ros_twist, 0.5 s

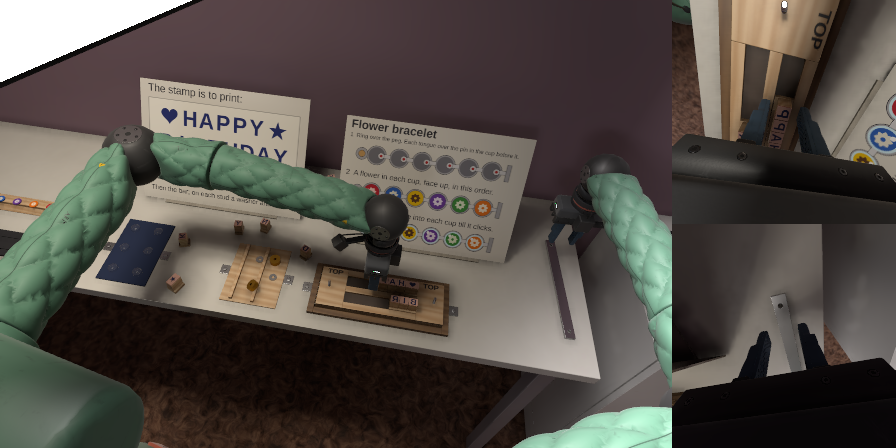R 841 -666 866, 0 0 -100, 12 -99 0, 36. L 628 -255 852, 0 1 -100, 100 7 1, 36. Camera 58 -281 1724, 62 13 -78, 24 -97 3

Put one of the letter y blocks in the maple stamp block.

right_twist: {linear: {x: 0.001, y: 0.001, z: 0.000}, angular: {x: 0.00, y: 0.00, z: 0.00}}
right_gripper: {position: 0.036}
left_twist: {linear: {x: 0.026, y: 0.117, z: 0.034}, angular: {x: -0.01, y: 0.00, z: 0.03}}
left_gripper: {position: 0.036}
